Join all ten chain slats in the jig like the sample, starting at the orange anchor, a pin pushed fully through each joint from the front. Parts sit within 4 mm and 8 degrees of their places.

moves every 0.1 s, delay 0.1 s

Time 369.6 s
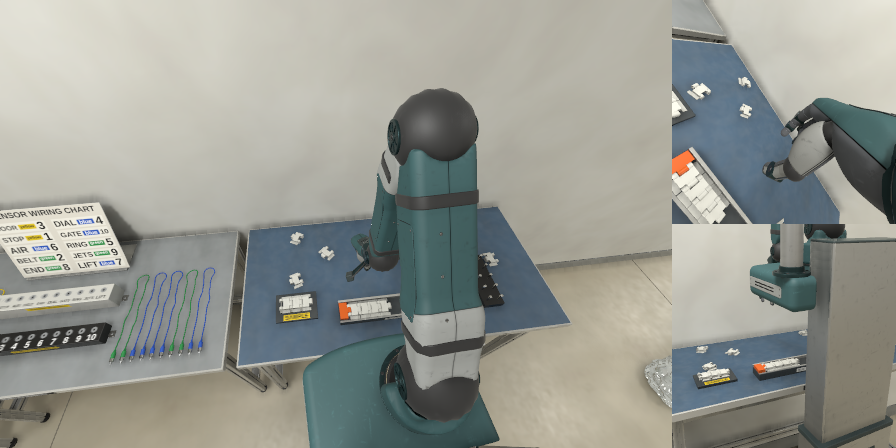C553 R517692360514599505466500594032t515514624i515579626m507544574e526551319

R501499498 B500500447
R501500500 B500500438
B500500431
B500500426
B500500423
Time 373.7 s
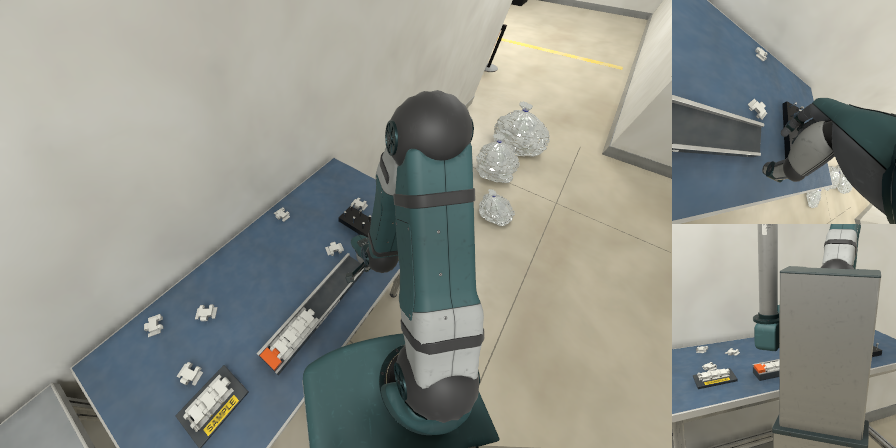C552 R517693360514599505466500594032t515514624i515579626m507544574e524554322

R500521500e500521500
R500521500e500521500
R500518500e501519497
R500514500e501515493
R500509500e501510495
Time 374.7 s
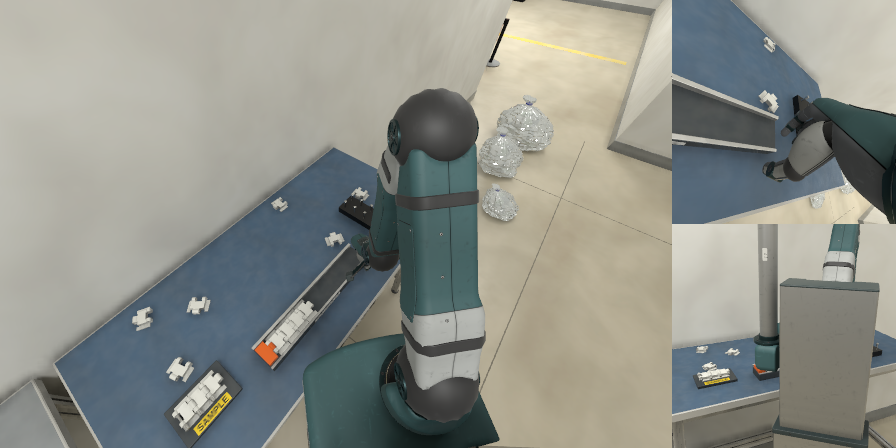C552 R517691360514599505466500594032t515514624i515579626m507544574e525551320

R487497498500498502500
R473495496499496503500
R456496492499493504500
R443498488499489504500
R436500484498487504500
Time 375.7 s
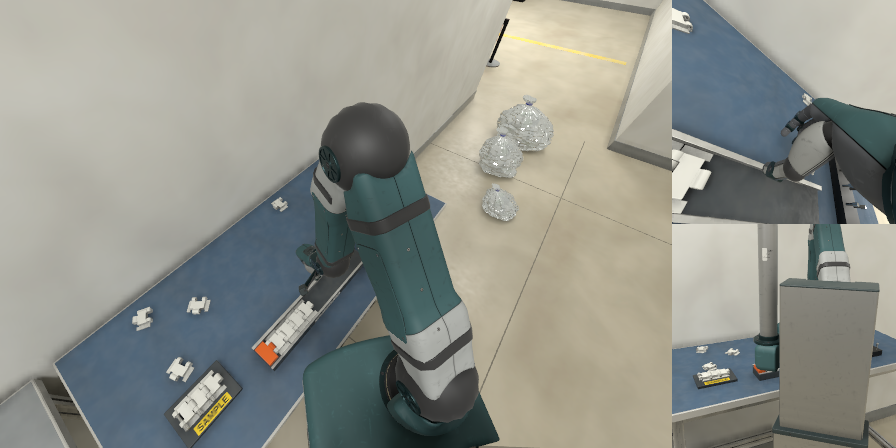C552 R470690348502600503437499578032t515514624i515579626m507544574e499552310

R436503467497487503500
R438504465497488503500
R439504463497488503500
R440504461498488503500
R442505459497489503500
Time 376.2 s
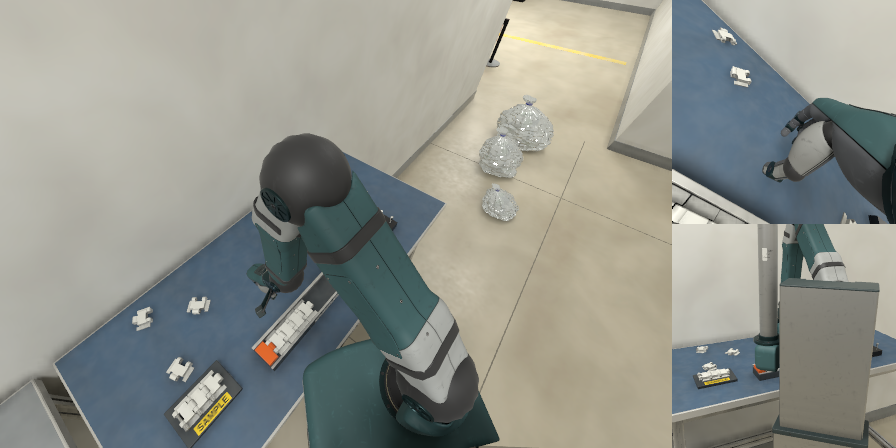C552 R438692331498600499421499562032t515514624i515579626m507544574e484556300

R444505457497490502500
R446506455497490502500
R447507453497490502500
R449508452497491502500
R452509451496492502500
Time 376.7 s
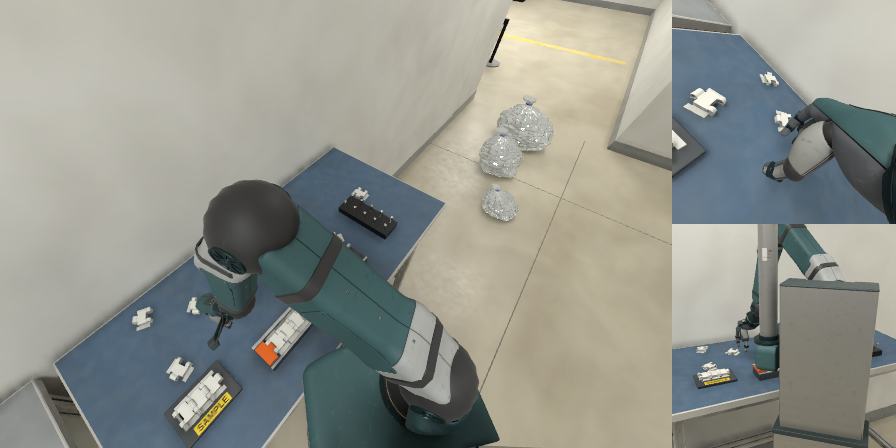C552 R410695309496600493411499546032t515514624i515579626m507544574e471563289

R458510453496494502500
R465510458497495502500
R474511468497497501500
R483512478497499501500
R492508488
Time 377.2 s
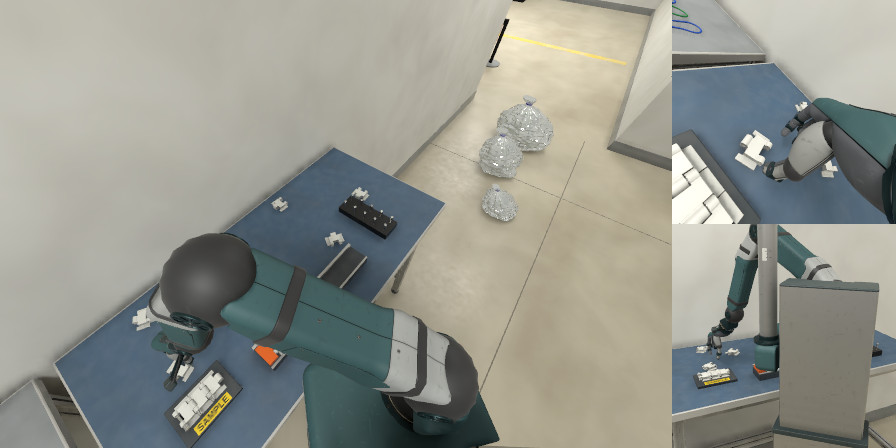C552 R391701289495599486407500537032t515514624i515579626m507544574e462572280

hold
hold
hold
R500500500
hold
hold
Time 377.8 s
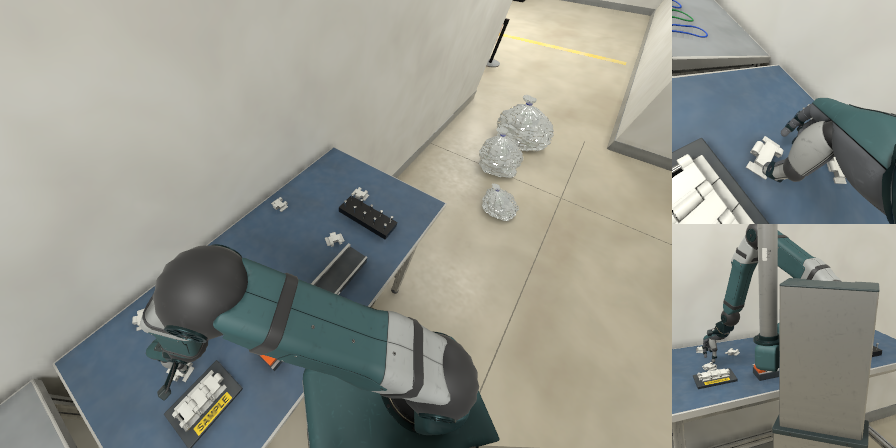C552 R390702287494599485407500537032t515514624i515579626m507544574e461573280

R500508500
R500517499
R500519499
R499515499
R500509500
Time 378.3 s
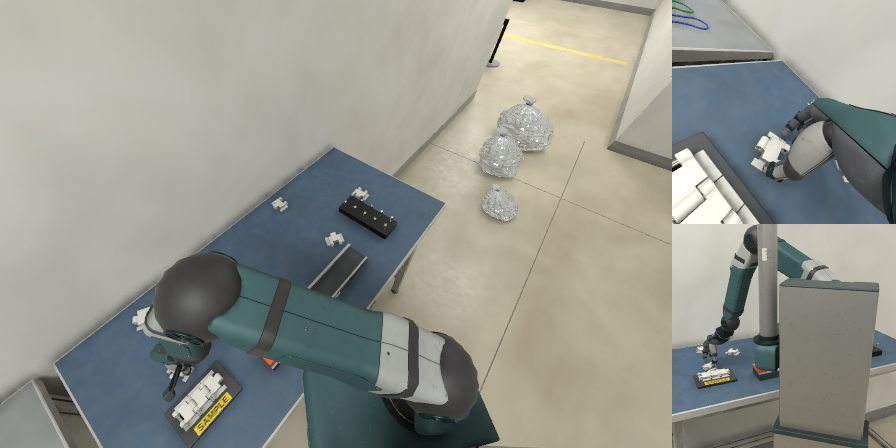C552 R390709286494599485407500537032t515514624i515579626m507544574e458578280

hold
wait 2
Rt500505500i500495500
hold
Ri500495500
Rt500504500i500495500
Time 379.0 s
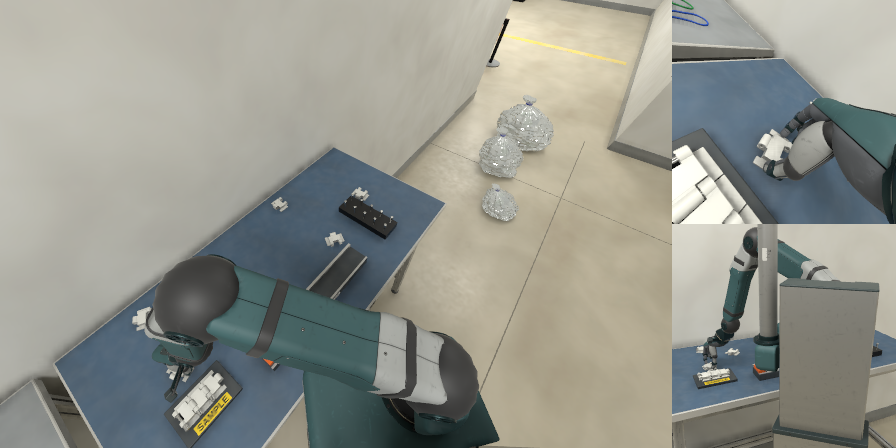C552 R390710287494599485407500537027t515518624i515575626m507544574e458579280

Ri500495500
Rt499500500i500498500
Rt500501499i500498499m500500499
Rm500500498
R501501500t500504500i500496500m500500497
R501502500i500497500
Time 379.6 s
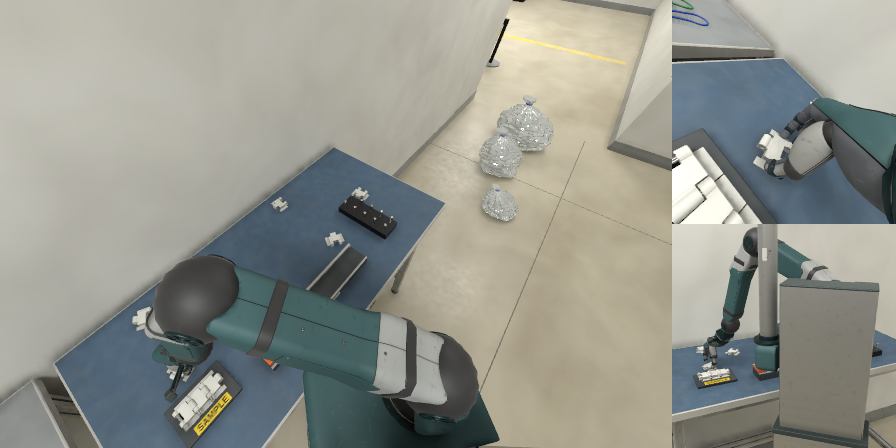C552 R390710287494599485407500537025t515518624i515573625m507544572e458579280

R500503500
Ri500496499
hold
hold
R500501499506491498500t501507499i501494499m500500499
R500501498512483497500t501510498i501491498m500500497
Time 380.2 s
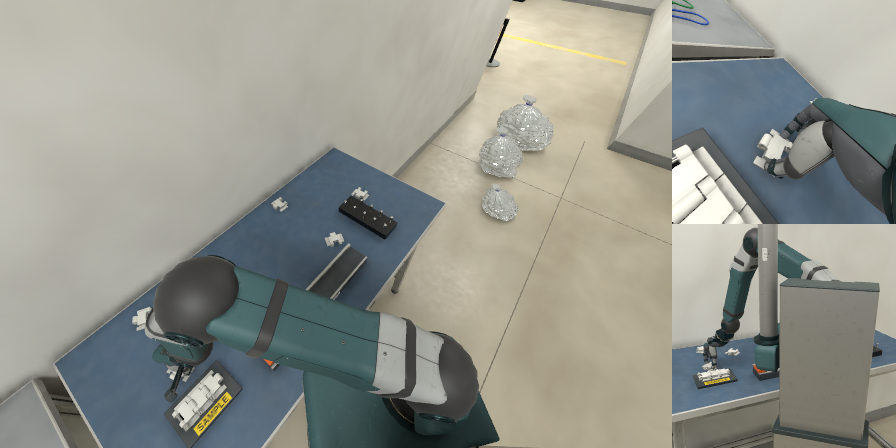C552 R390710287495599486407500536024t515519624i515572625m507544571e458579280

R499501497515479497500t500510498i501490498
R500501496516477498500m500500497
R501501496517476499500t498509499m500500497
R501501496517477500500m500500497
R501501497515480501500
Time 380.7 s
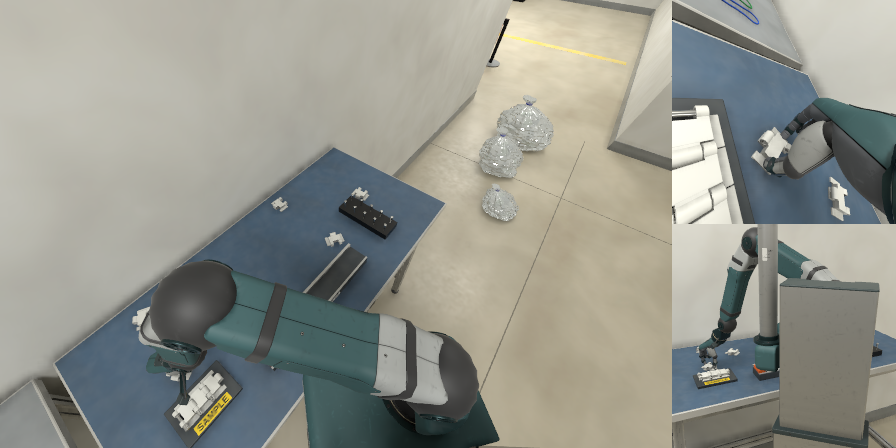C552 R390710286499599514400499497023t518520624i515572625m507544566e458579278

R501500498513484501500t497509499m500501498
R501492499507491501500
R501480500500499500500
R505465503493510497500
R509454508486519494500
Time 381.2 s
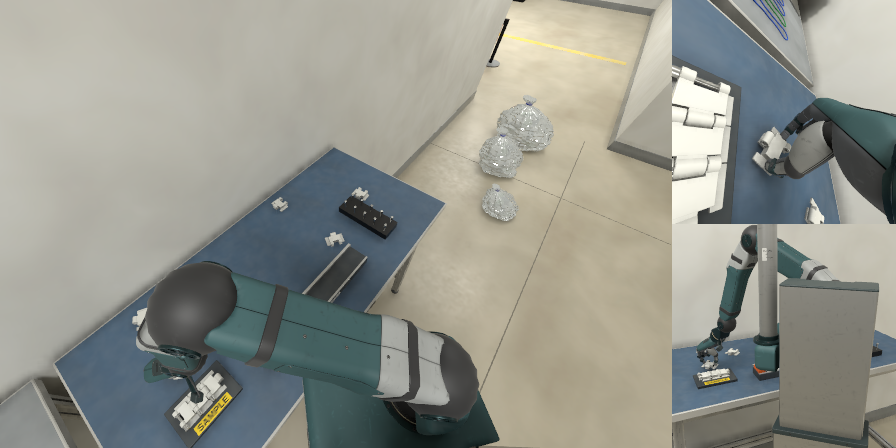C552 R390705286496597525402501481024t514519624i515572625m507545564e461572277

R515452514482527492500
R522457518480533490500
R528464521480536490500
R532470523482537490500
R534476525483538490500
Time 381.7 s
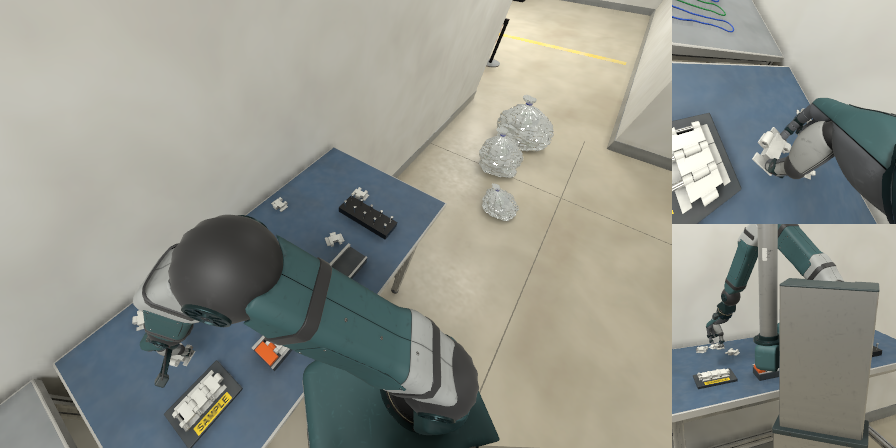C552 R401683293514598489407517532024t514519624i515572625m507545564e476555281

R535481525484538490500
R536485525486539491500
R538488525487539491500
R539491525488539491500
R539493524489540490500
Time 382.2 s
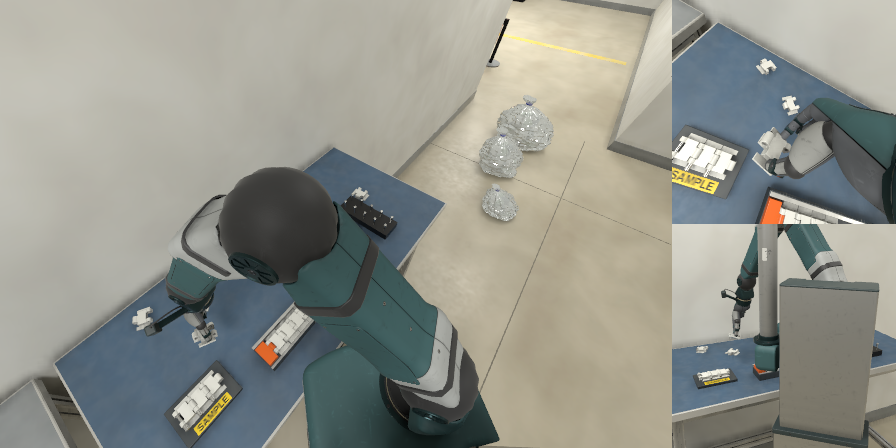C552 R420674303508589454451543576024t514519624i515572625m507545564e487548286

R539495523490540490500
R540496522491540490500
R540498522492541490500
R540500520492541489500
R539502519493540489500
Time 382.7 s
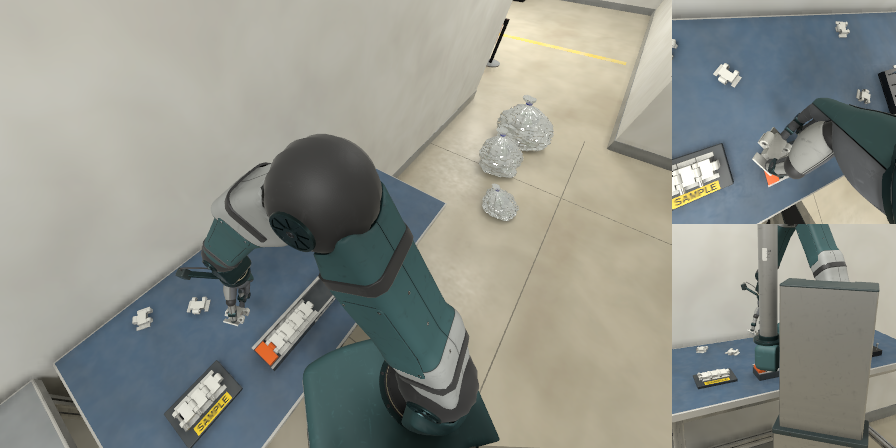C552 R439671314483580443520560578024t514519624i515572625m507545564e495545291

R539504518494540489500
R538505516495540488500
R537507515495540487500
R535509514496540486500t501510498m500500499
R534511513497540485500
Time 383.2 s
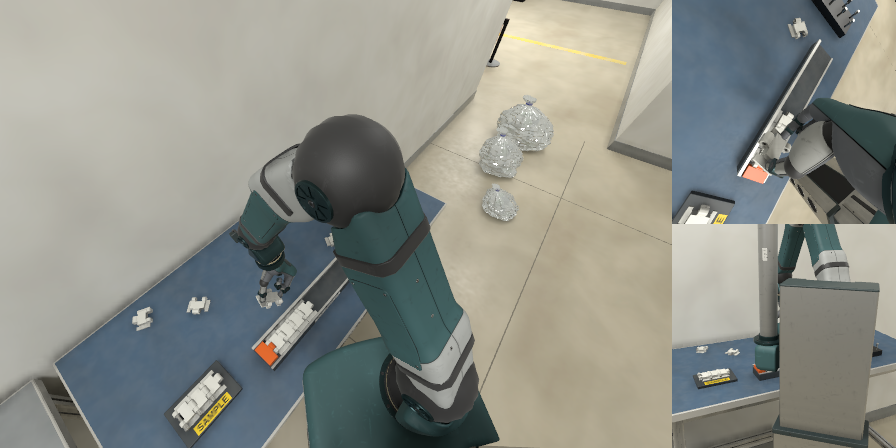C552 R459674324462581456576555536024t514519624i515572625m507545564e500545298

R533513512498540484500
R531516512498539483500
R528520511498538482500
R525524510499537481500
R521528508500533481500
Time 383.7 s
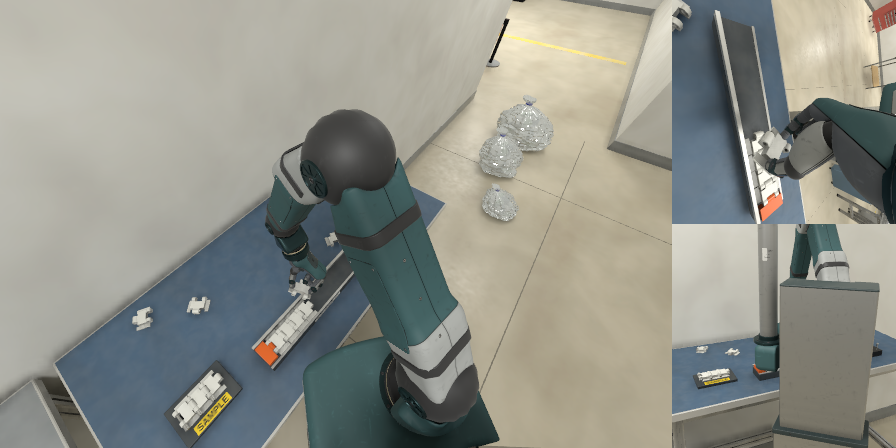C552 R476683332465592480591529471024t514519624i515572625m507545563e498553311

R515530506500527483500
R508526503500519486500
R503520501500512490500
R501512500501506495500
hold
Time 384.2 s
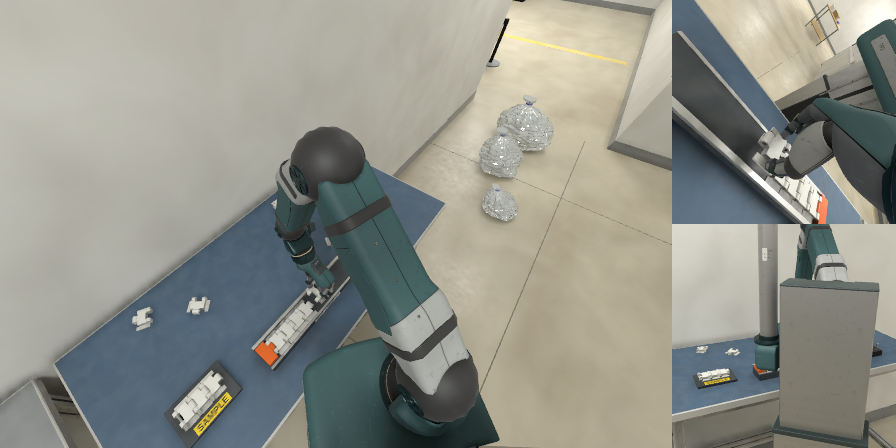C552 R483695335483598490579507438024t514519624i515572625m507545563e493564320

hold
hold
hold
hold
hold
R500506500499498501500
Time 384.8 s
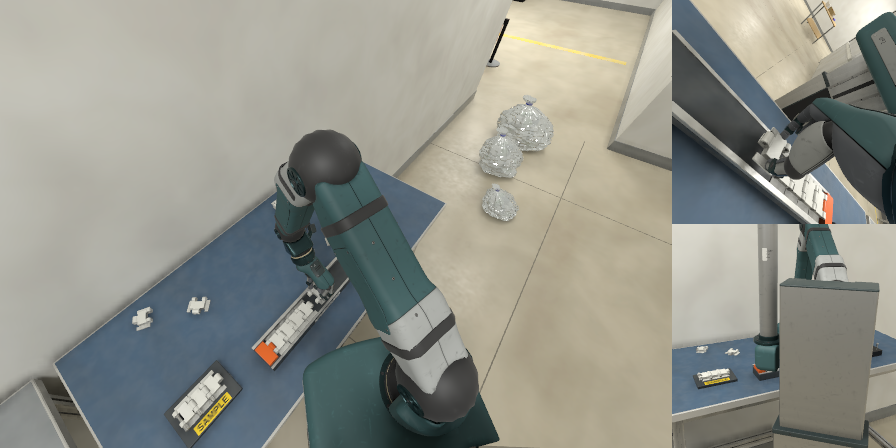C552 R483697335484598491578507437024t514519624i515572625m507545563e493565320

R499513500498497501500
R498512501
R498507502
R499504501
R500504501
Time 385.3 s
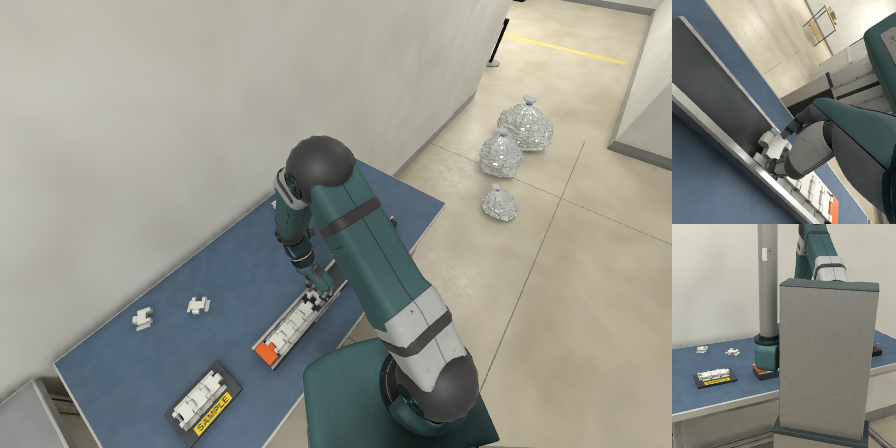C552 R482701335483598489579506439023t514520624i515572625m507545563e491569323

R500503500499500499500
R499502498
R497501495500500498500
R495500493501500498500
R494499493502500498500
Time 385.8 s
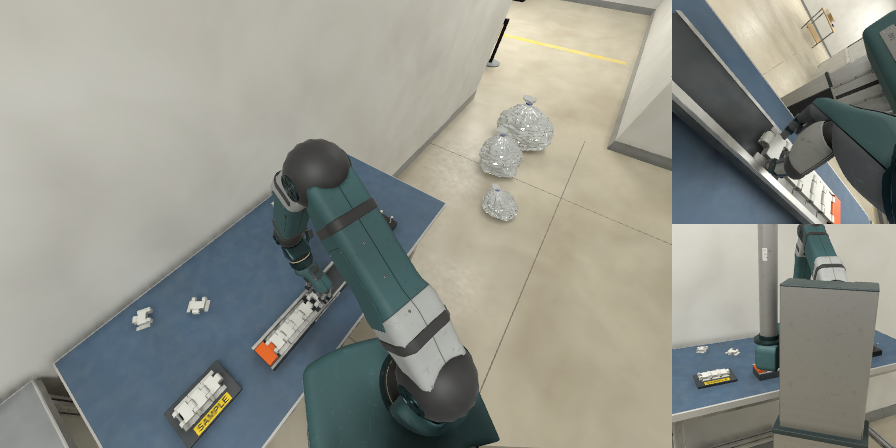C552 R481702333486598488579504439024t514520624i515572625m507545563e489570322

R494499493502500499500
R496500495502500499500
hold
R500500500t502510499i501491499
hold
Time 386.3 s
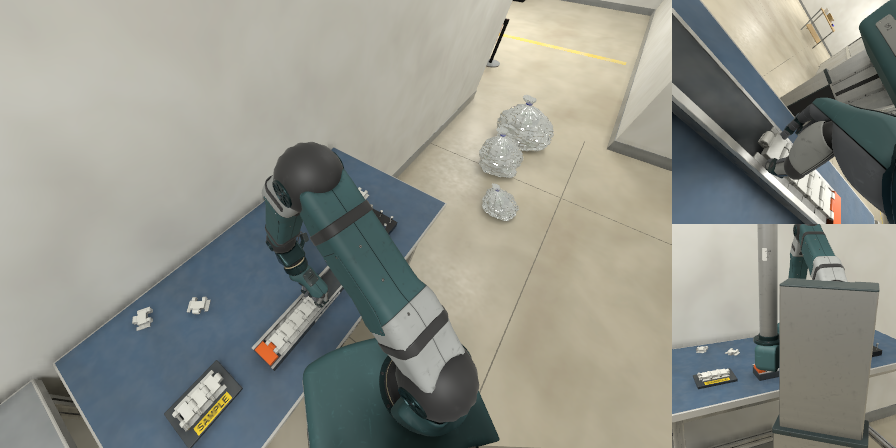C552 R479702331487599491579505439023t514520624i515572625m507545563e487569320

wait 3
Rt501505499i501495499
Rt500499500i500499500
Rt500498500i500502500
R500498500t500496500i500504500
R500491500t500493500i500508500m500499503
R499482502500498502500t500492500i500506500m500499506
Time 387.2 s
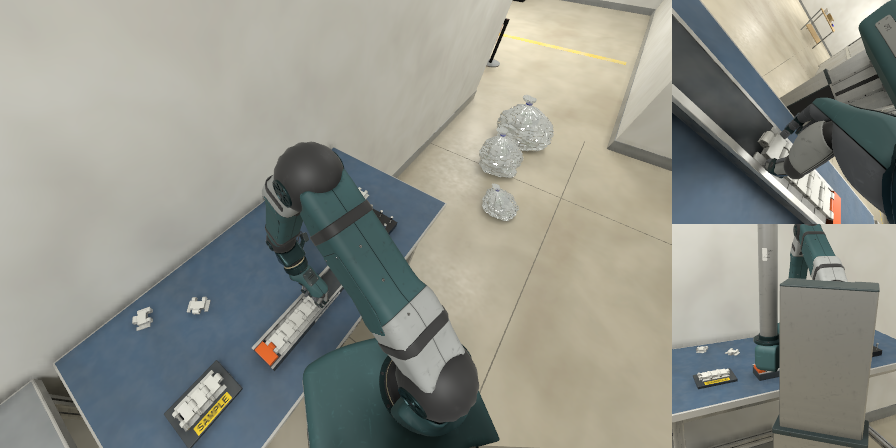C552 R479701331487599491579505439027t515518624i515576626m507545563e487568320

R498478509499490510500t500497500i500503500m500500506
R496478518499481519500m500500506
R492481531500474524500i500499500m499500505
R487484543502470525500t500501500m499500504
R484489550504467523500
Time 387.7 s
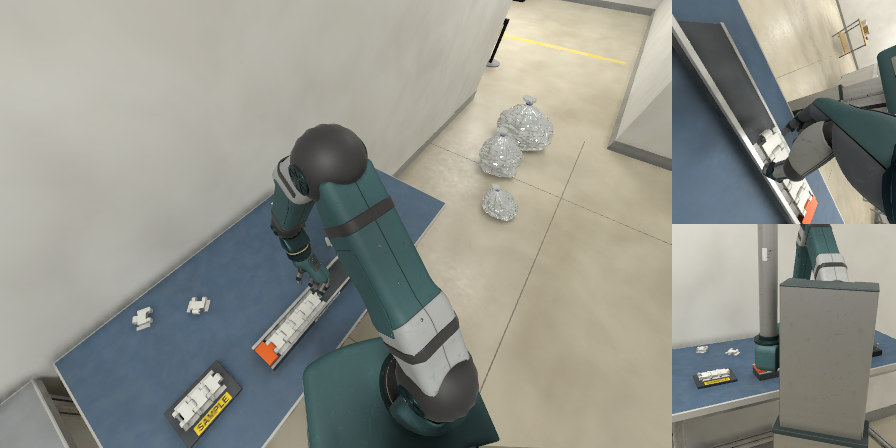C552 R476691341464592483589529465033t515513624i515580626m506544572e497559318

R482492553507466521500
R480494554509465519500m500500501
R479495555510463516500
R479497556512462514500
R478499556513462512500
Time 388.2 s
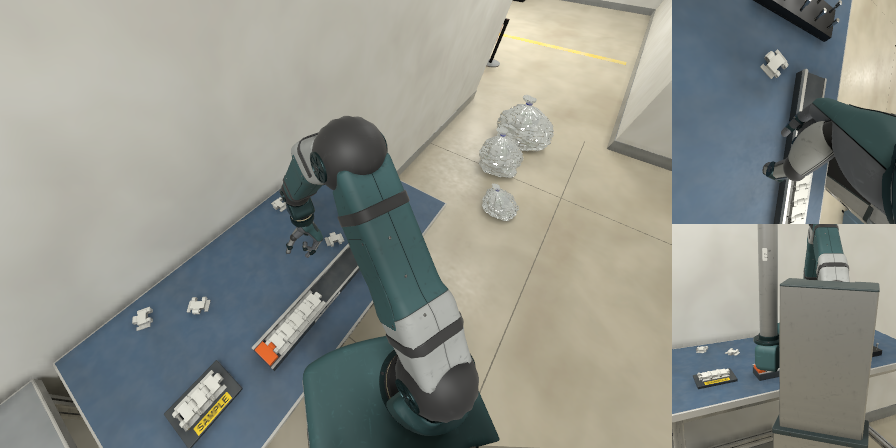C552 R465686369451580464576559528033t515514624i515580626m506544574e501563324

R478500556514463509500
R478501554515463507500
R478502553516462505500
R477503552517462503500
R478505550518463501500
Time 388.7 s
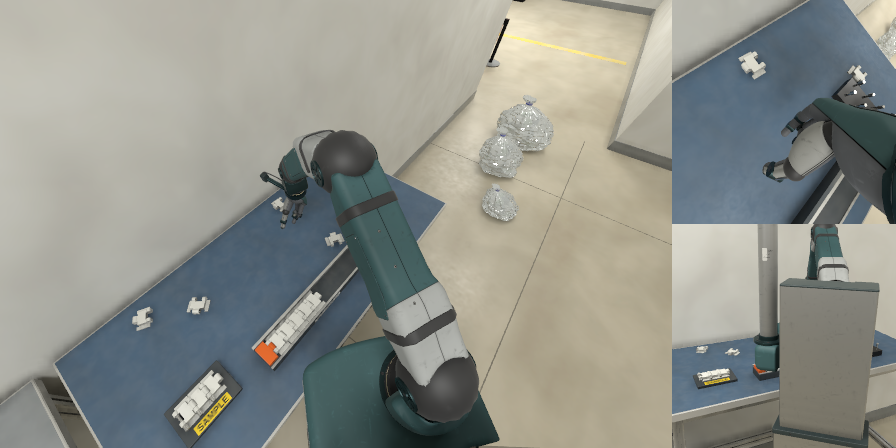C552 R455686398470585456528552581033t515514624i515580626m506544574e498577333

R478507548519463499500
R478509546520464497500
R479511543521465496500
R480514540522465494500
R482517536522466492500
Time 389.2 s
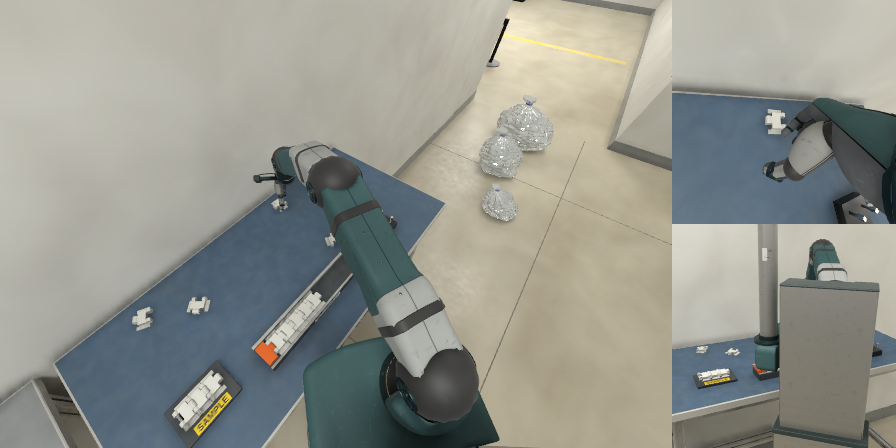C552 R445691423499597477469521593033t515514624i515580626m506544574e495596340

R485520529521470491500
R488522521519474492500
R492521512516480493500
R495518506512486495500
R497511501506493497500
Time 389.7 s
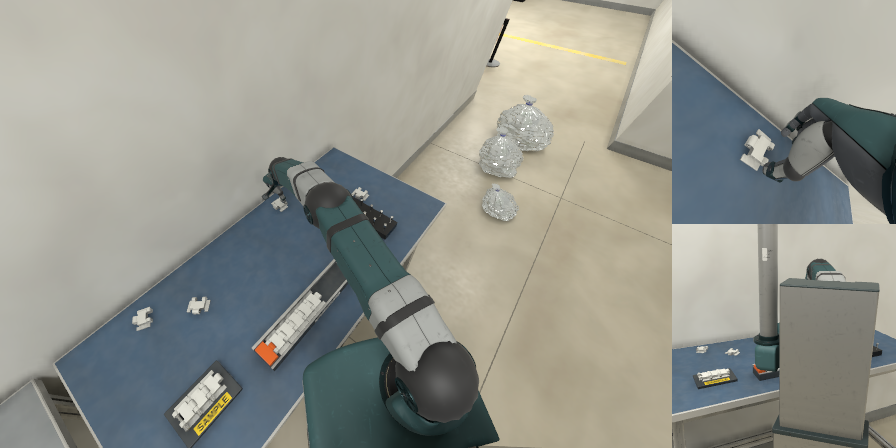C552 R440701437516598513430501572033t515514624i515580626m506544574e492610341

R499505499502498499500
hold
hold
R499500500500500500500
hold
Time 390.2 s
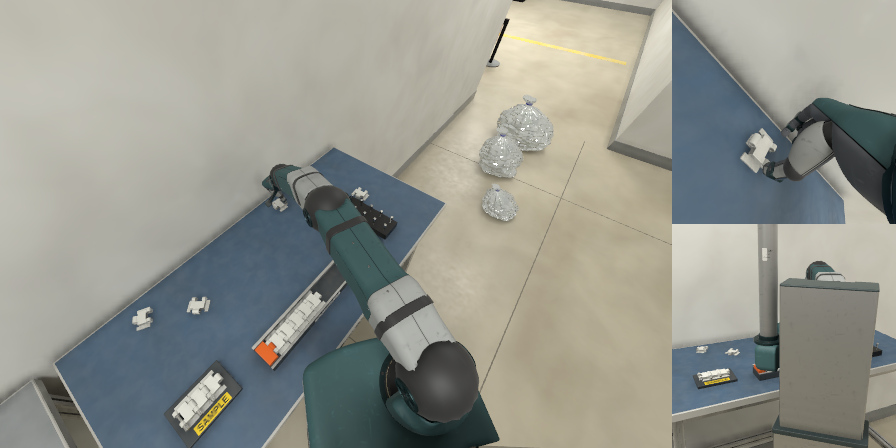C552 R440703437517597517427500569033t515514624i515580626m506544574e492611341

R500500500
hold
hold
R499508499
R499516499
R499518499
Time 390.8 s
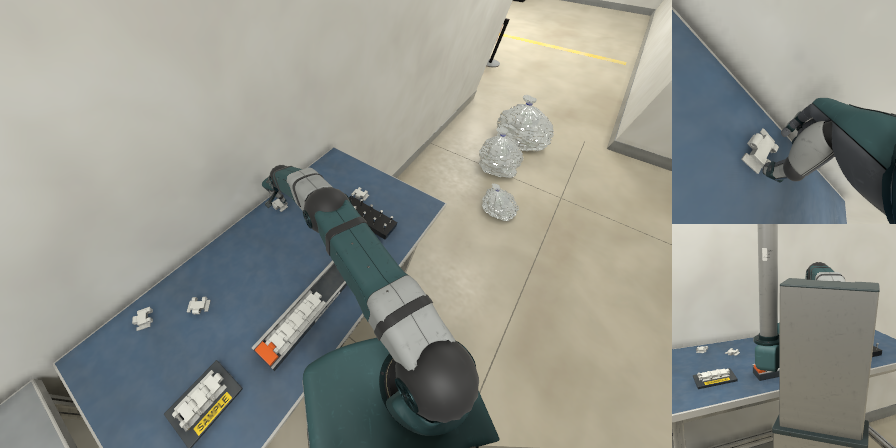C552 R439705437517597517427500569033t515514624i515580626m506544574e492612342

R500515500
R500509500
hold
hold
hold
Rt500505500i500494500
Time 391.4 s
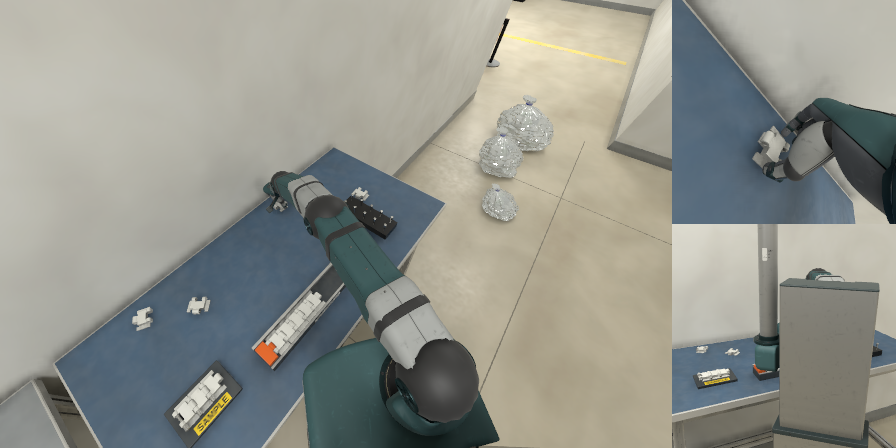C552 R439710437517597517427500569033t515514624i515580626m506544574e492618342

hold
Rt500505500i500494500
Rt500504500i500493500
Rt500504500i500493500
Rt500501500i500496499
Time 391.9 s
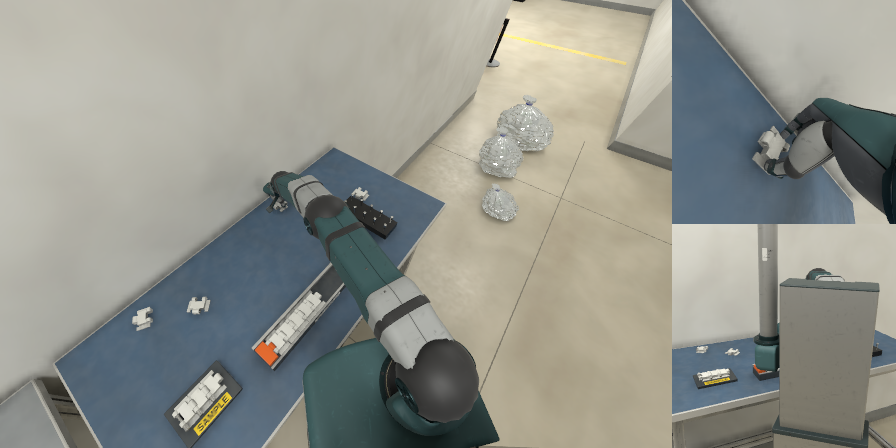C552 R439710437517597517427500569024t515519625i515573626m506544574e492618342

Rt500502500m500500498
R501502500m500500497
R500503500t500503499
R500503500
hold
